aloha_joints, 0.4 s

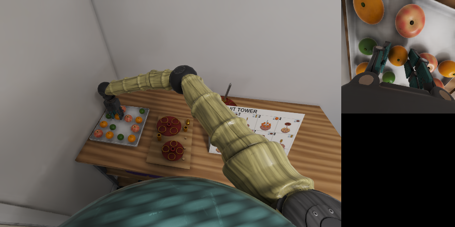R joints 85 -1 67 61 96 68 84, 826 202 44, 0 -1 -100, -37 -93 0, 45. Torso joints 768. Base. Head -13 50. Camera 126 -17 812, 63 -14 -76, -22 -98 0
[1.479, -0.025, 1.176, 1.067, 1.678, 1.187, 1.469, 0.40, 0.768, 0.000, 0.000, 0.000, -0.220, 0.867]

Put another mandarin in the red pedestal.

[1.551, 0.048, 1.193, 1.174, 1.702, 1.218, 1.559, 0.36, 0.768, 0.000, 0.000, 0.000, -0.219, 0.867]
